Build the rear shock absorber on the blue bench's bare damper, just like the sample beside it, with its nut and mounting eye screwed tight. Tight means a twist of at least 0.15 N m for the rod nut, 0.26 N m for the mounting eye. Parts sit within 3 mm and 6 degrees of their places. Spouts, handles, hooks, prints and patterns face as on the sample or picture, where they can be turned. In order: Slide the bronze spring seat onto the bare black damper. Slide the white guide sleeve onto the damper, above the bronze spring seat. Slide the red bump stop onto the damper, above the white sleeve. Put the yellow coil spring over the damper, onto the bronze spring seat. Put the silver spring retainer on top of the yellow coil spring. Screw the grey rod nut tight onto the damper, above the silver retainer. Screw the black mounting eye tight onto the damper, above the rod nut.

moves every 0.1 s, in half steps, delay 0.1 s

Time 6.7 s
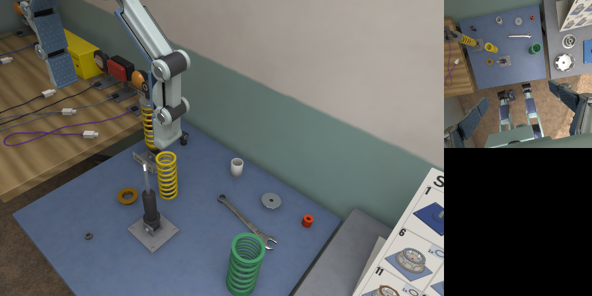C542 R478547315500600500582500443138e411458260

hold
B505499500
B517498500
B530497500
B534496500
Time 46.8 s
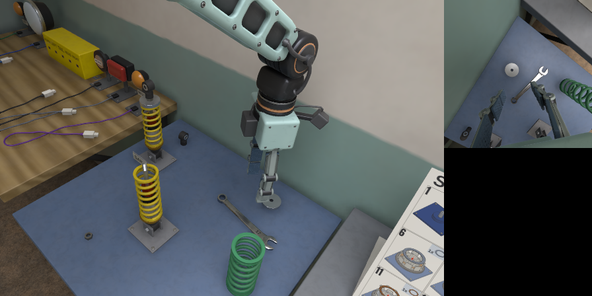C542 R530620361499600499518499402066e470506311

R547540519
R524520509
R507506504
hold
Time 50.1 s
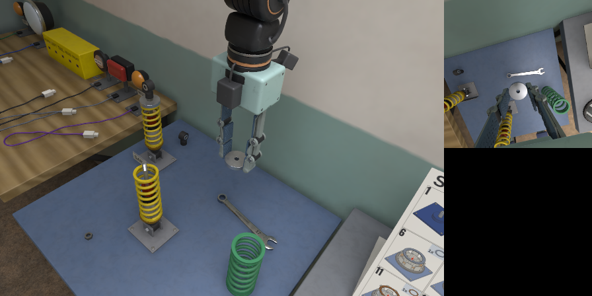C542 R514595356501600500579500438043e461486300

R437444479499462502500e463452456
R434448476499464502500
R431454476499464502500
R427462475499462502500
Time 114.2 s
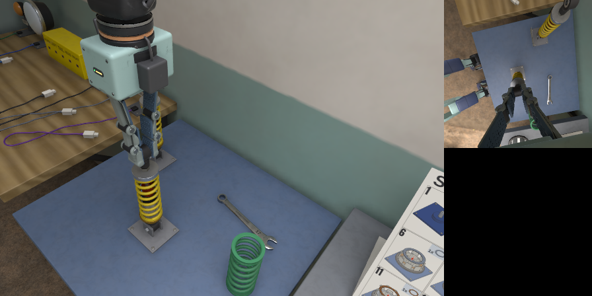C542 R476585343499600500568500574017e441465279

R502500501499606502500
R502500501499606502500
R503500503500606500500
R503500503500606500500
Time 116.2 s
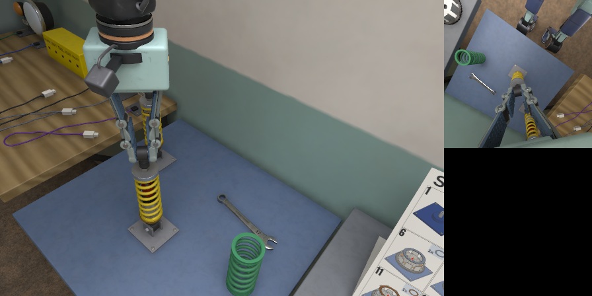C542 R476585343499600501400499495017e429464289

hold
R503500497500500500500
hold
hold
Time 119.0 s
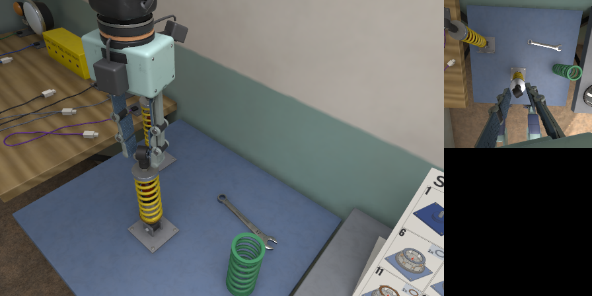C542 R476585343499600500596501471039e436465283

R501500498500394500500
R499502502500394500500
R500502500500396500500
R500500500502396501500
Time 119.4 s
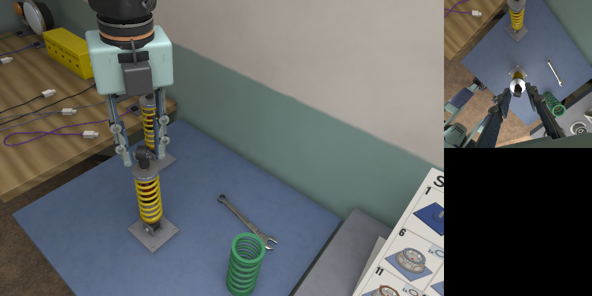C542 R476585343499600500588501548039e440465281

R500500500502396501500
R500500500500394500500
R500500500501396498500
R500500500500430500500
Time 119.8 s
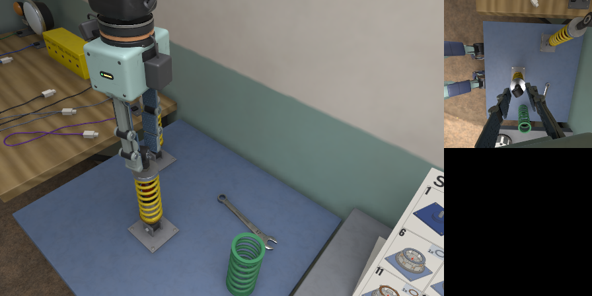C542 R476585343499600500529500596039e443466278

R500500500500472500500
hold
hold
R500500500500502500478
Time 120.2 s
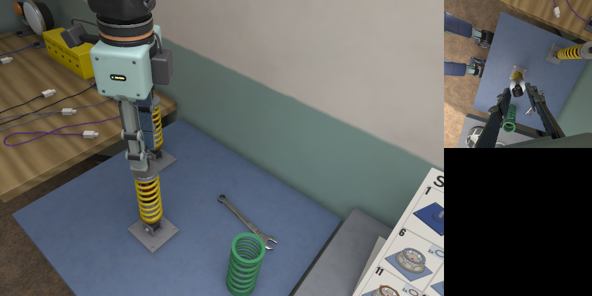C542 R476585343500600500507500600039e444466277

hold
hold
hold
hold
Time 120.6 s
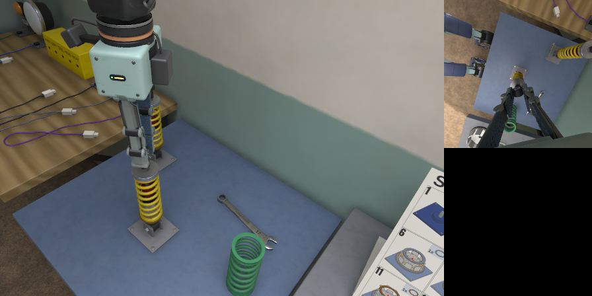C542 R476585343499600500508500600023e444466277

hold
R502500501500502500494
R500500500500534500500
R500500500500576500500
R500500500500600500500
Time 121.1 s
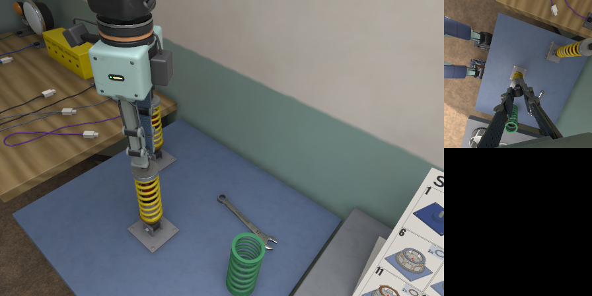C542 R476585343499600500518500598023e443466277

R502500501500604500500
R502500501500606500500
R502500501500606500500
R502500501500604500500
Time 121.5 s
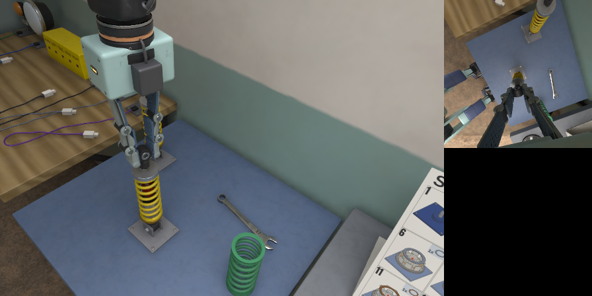C542 R476585343499600500581500559023e440465280

R502500501500606500500
R502500501500606500500
R502500501500606500500
R502500501500606500500
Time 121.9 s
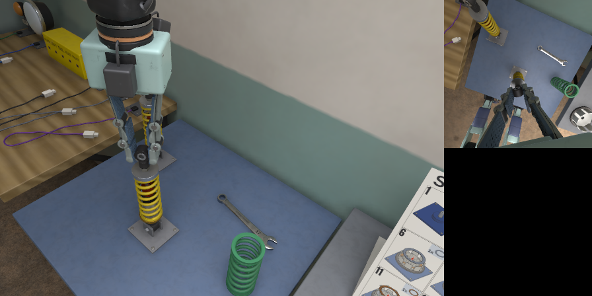C542 R476585343499600500599501485023e437465282

R502500501500606500500
R502500501500604500500e496500505
R503500500499604502500
R503500500499606502500
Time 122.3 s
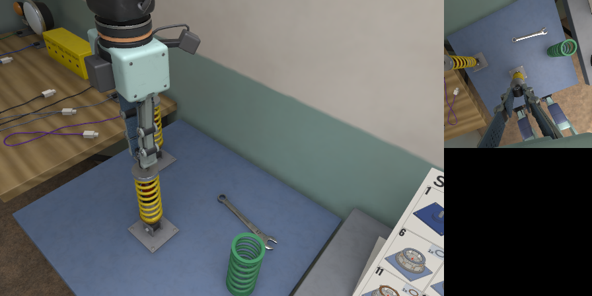C542 R476585343500600500559500419023e434464284

R503500500500606500500
R503500500500604500500
R503500500500606500500
R503500500500606500500
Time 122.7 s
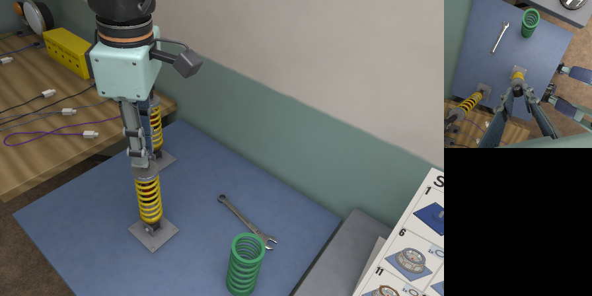C542 R476585343499600500485500401023e432464286

R503500500500604500500
R503500500500606500500
R503500500499606502500
R503500500499606502500
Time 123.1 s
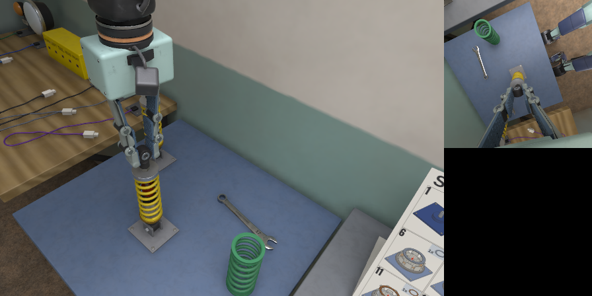C542 R476585343499600500420500441023e430464288

R503500500499602502500
R501500498498570499500
R501500498498528499500
R501500498499506502500
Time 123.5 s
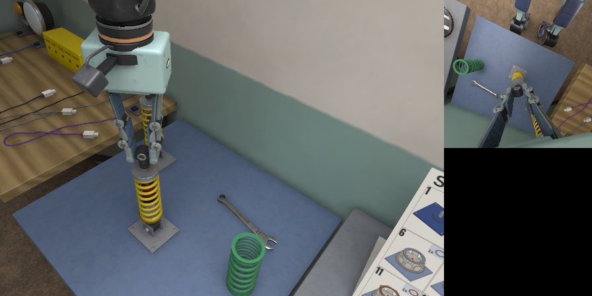C542 R476585343500600500400500505023e428464289

hold
hold
R501500498500500500516
hold
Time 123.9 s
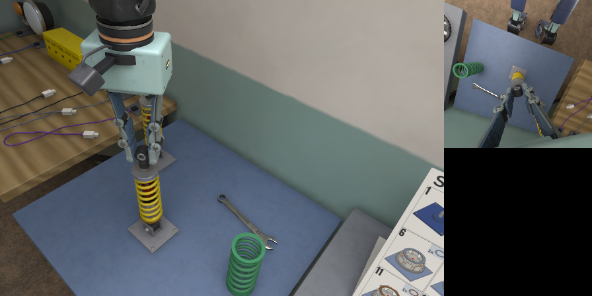C542 R476585343499600500400499508023e428464290

hold
hold
R500500500499496502500
R500500500500464500500
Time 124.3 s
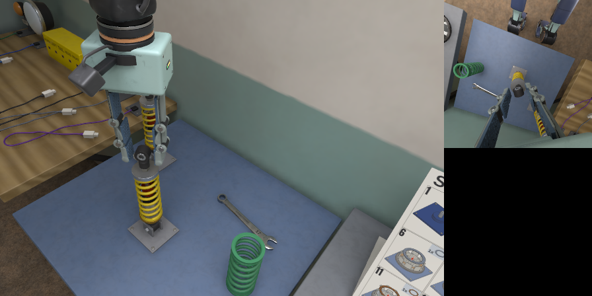C542 R476585343499600500400499508039e428464290

R500500500500422500500
R500500500500400500500
R500500500500396500500
R500500500500394500500
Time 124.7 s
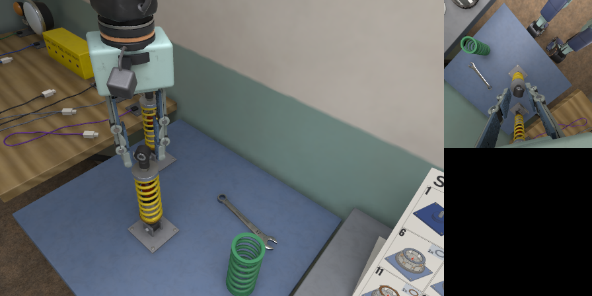C542 R476585343499600500412499453039e429464289

R500500500500396500500
R500500500500394500500
R500500500502394501500
R500500500502396501500
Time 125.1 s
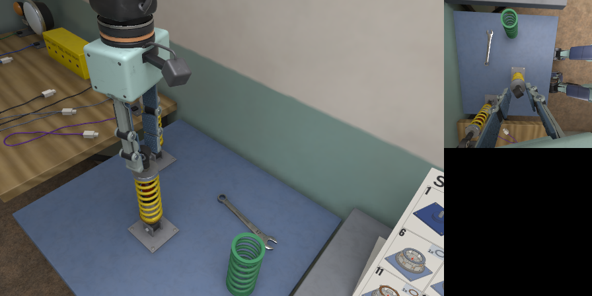C542 R476585343499600500471500404039e431464287

R500500500500394500500e514502486
R499500502500394500500
R500500500500396500500
R500500500500396500500
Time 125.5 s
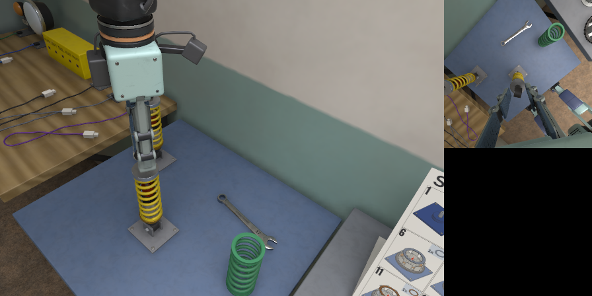C542 R476585343499600500547500412039e434465285

R500500500500394500500
R500500500502394501500
R500500500502396501500
R500500500500396500500
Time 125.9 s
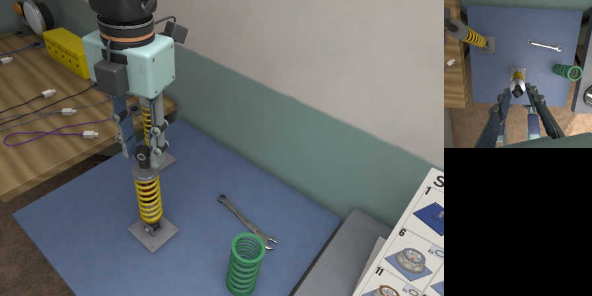C542 R476585343499600500596501471039e436465283

R500500500500394500500
R500500500500394500500
R500500500500396500500
R500500500500394500500e520502485
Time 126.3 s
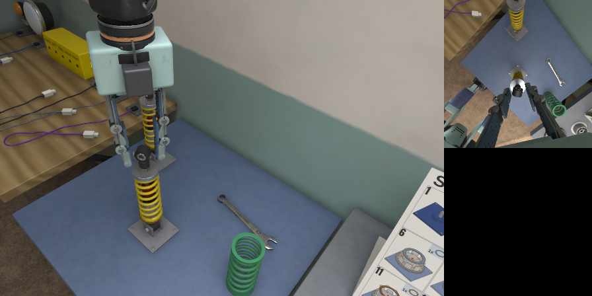C542 R476585343499600500588501547039e439465281

R500500500502394501500
R500502500502396501500
R500502500501398498500
R500500500501430498500
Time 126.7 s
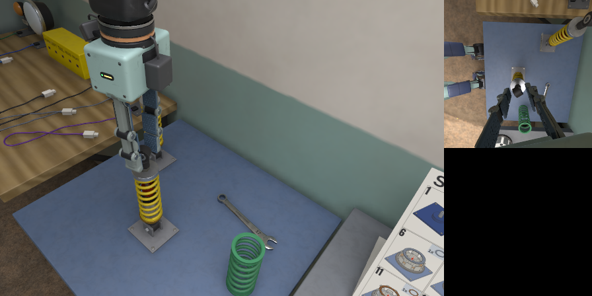C542 R476585343499600500529500596039e443466278

R500500500500472500500
R500500500
hold
R500498500500502500472
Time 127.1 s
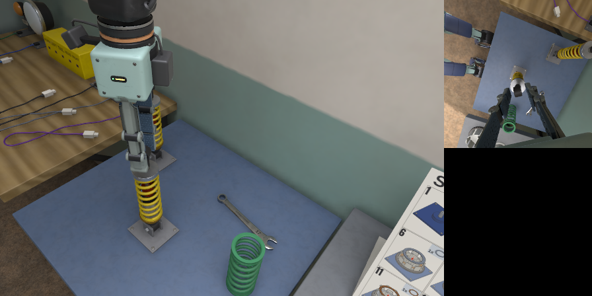C542 R476585343499600500507500600039e445467277

R500500500
R500500500500500500500
hold
hold
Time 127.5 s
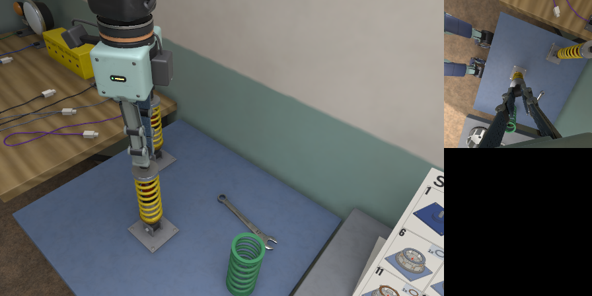C542 R476585343499600500508500600017e444466277

hold
R500500500500502500493
R500500500500536500504
R500500500500578500500
R500500500500600500500
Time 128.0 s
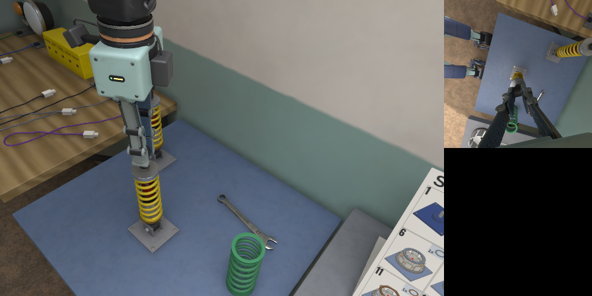C542 R476585343499600500518500598017e444466277

R500500500500604500500
R500500500500604500500
R502500501500606500500
R502500501500606500500
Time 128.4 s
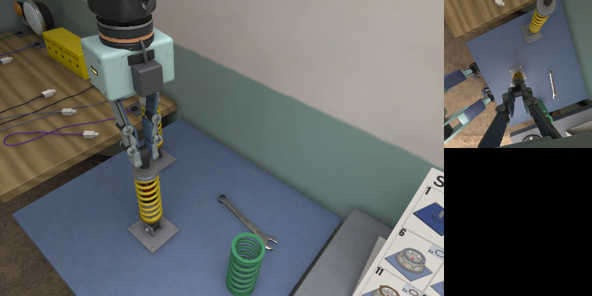C542 R476585343499600500581500559017e440465280

R502500501500606500500
R502500501500606500500
R502500501500604500500
R502500501500604500500
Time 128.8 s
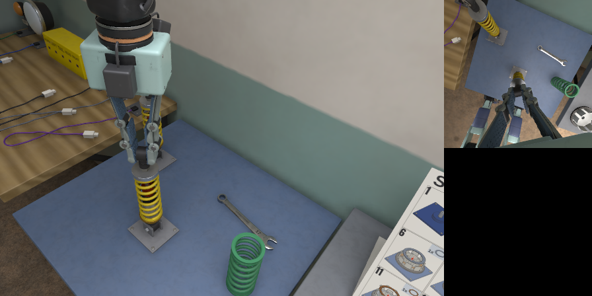C542 R476585343500600500599500484017e437465282

R502500501499606502500
R503500500499606502500
R503500500500606500500
R503500500500604500500
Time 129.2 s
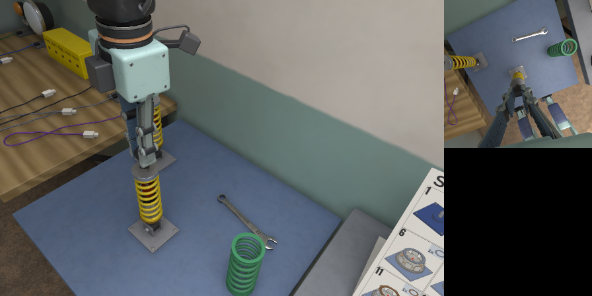C542 R476585343499600500559500419017e434464284

R503500500500606500500
R503500500500606500500
R503500500500606500500
R503500500500606500500e496502505
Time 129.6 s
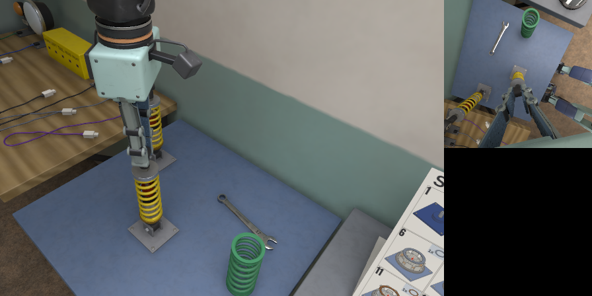C542 R476585343500600500485500401017e432464286

R504500498499604502500
R504500498499606502500
R504500498500606500500
R503500497500604500500
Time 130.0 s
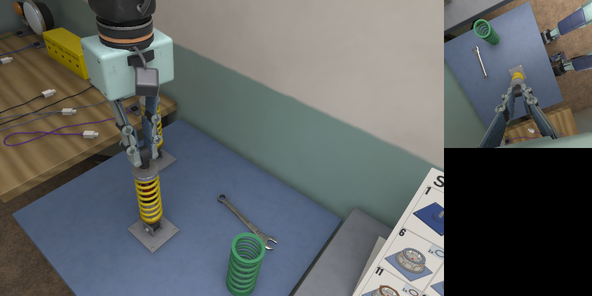C542 R476585343499600500419500441017e430465288

R503500497499602502500
R503500497499572502500
hold
R503500497500506500500
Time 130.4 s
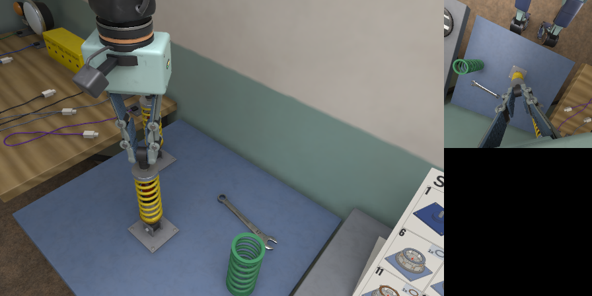C542 R476586343500600501400499505017e428465289

hold
hold
R503500497499498502522
hold
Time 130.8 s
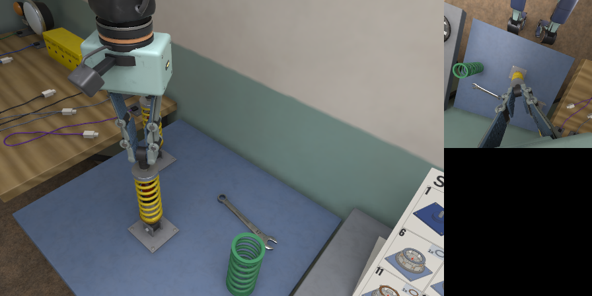C542 R476586343500600501400500508017e428465289

hold
R500500500500500500500
R499500502500498500500
R500500500500464500500
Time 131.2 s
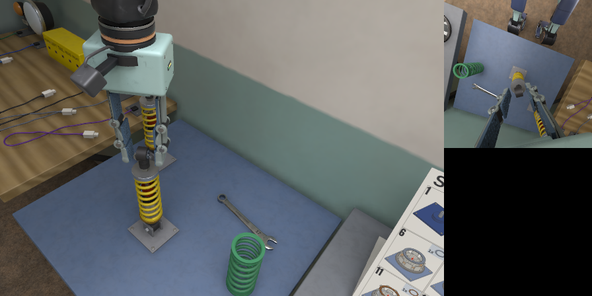C542 R476585343499600500400499508039e428465290

R498500499500422500500
R500500500501400498500
R500500500501396498500
R500500500500396500500
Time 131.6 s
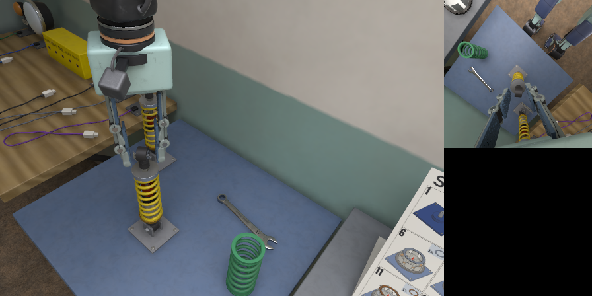C542 R476585343499600500408500462039e429465288

R500500500500394500500
R500502500500394500500
R500500500500396500500
R499500502500396500500
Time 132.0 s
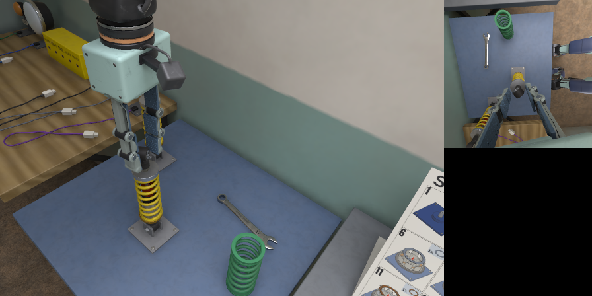C542 R476586343500600500462500407039e431465287

R500500500500394500500
R500500500500394500500
R500500500500394500500e519500487
R500500500500394500500
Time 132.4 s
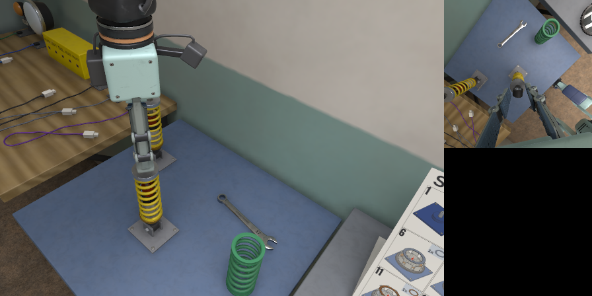C542 R476585343500600500538500408039e433465285

R500500500500394500500
R499500502500394500500
R500500500500400500500
R500500500500430500500
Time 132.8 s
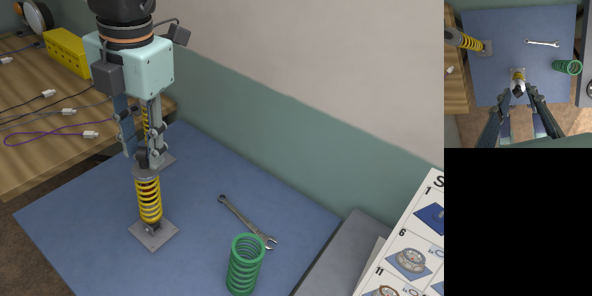C542 R476585343500600500592500462039e437465283

R498500499500472500500
hold
R500500500
R502500501500500500472
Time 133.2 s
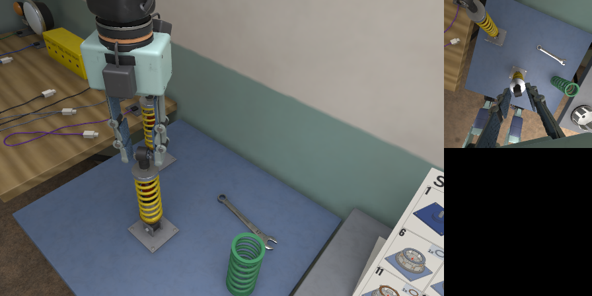C542 R476585343500600500600500492039e437465282

hold
hold
hold
R500500500
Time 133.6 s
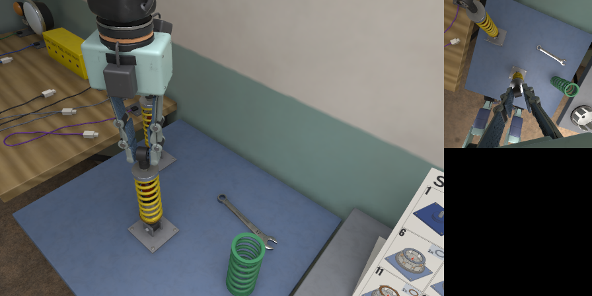C542 R476585343500600500600500492018e438465282

hold
R501500498500504500500
R501500498500538500493
R501500498500580500504
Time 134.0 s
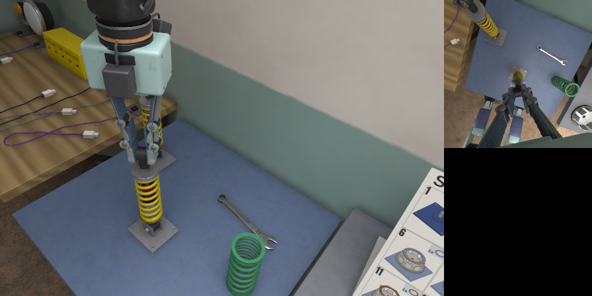C542 R476586343500600500600500492017e438465282

R503500500500606500500
R503500500500612500500
R503500500500612500500
R503500500500612500500
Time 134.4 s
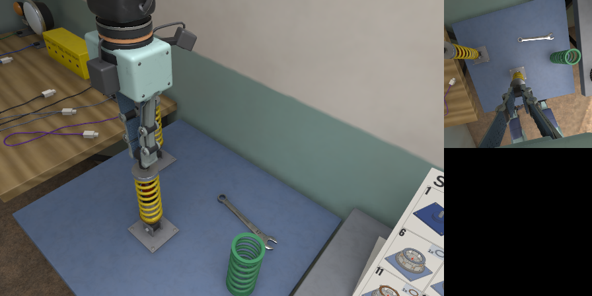C542 R476586343500600500571500430017e435465284

R503500500500614500500
R503500500500612500500
R503500500500612500500
R503500500500612500500
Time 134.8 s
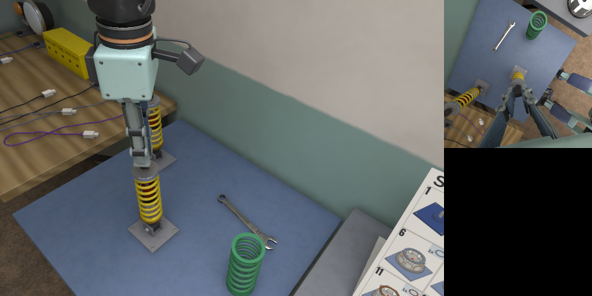C542 R476586343500600500497500400017e432464286

R503500500500592500500
R503500500500566500500
R501500498500540500500
R500500500
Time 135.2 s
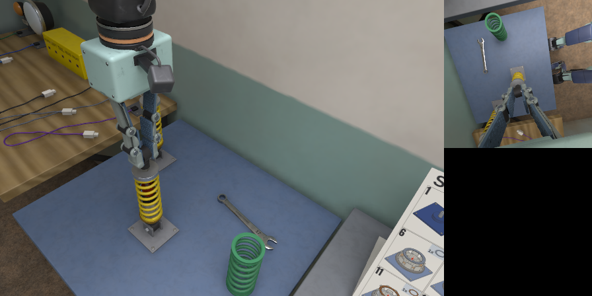C542 R476586343500600500437500422018e430464288

hold
R500500500500500500500
hold
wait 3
R500500500500500500530
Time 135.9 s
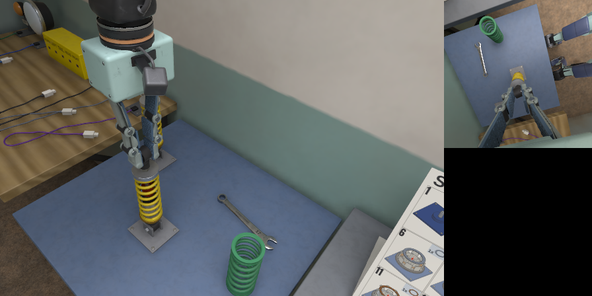C542 R476586343500600500433500426018e430464288

hold
hold
hold
hold
